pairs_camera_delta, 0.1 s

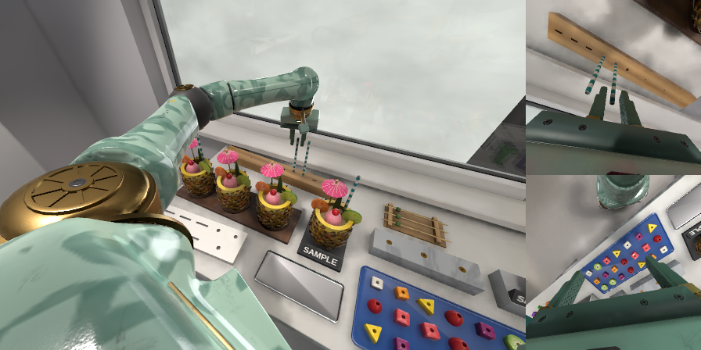R 352 244 203, 0 73 68, -62 -53 57, 110. L 118 -115 692, 7 58 81, -97 -16 19, 23. Base. Head 52 42. Camera 569, 0 -74 -68

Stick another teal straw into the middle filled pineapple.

R: position x=+0 y=+0 z=+0 | L: position x=-1 y=+0 z=+1 grip=-16 | base forward=+0 left=+0 turn_left=+0.0 | head pan=-0.1 tilt=+0.0
